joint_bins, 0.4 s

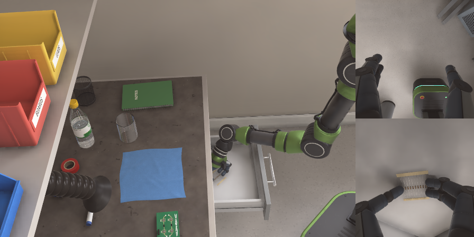R joints 71 4 75 43 -67 99, 290 -597 490, 4 0 -100, -100 6 -4, 39, tips 0 -29 130, 12 27 130, -12 27 130. L joints 7 42 42 40 -89 74, 710 222 640, 9 -1 -100, -9 -100 0, 126, tips 0 75 145, 12 -74 147, -12 -74 147. Torso joints 443. Camera 1087 132 1976, -45 -53 -72, -71 70 -7

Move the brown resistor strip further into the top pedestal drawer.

128 128 128 128 128 128 63 128 130 127 128 128 128 128 128 128 128 128 128 128 128 128 255 128 128 128 128 128 128 128 128 128 128
